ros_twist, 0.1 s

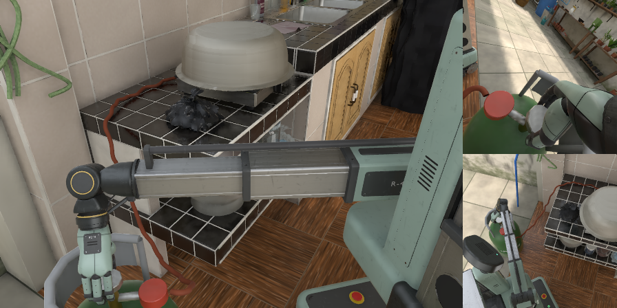R 125 761 646, 13 1 -99, -99 7 -13, 59, tips 17 8 125, 21 82 125, 4 82 126, -12 74 122. Camera -455 615 1305, 83 -19 -53, -23 -97 -1

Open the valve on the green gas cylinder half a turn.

twist: {linear: {x: 0.000, y: 0.000, z: 0.000}, angular: {x: 0.00, y: 0.00, z: 0.00}}
gripper: {position: 0.072}
thumb: {thumb_x: -0.001, thumb_y: 0.001, thumb_z: 0.010}
index: {index_x: 0.000, index_y: 0.000, index_z: 0.000}
middle: {middle_x: 0.000, middle_y: 0.000, middle_z: 0.000}
ring: {ring_x: -0.001, ring_y: 0.034, ring_z: 0.000}
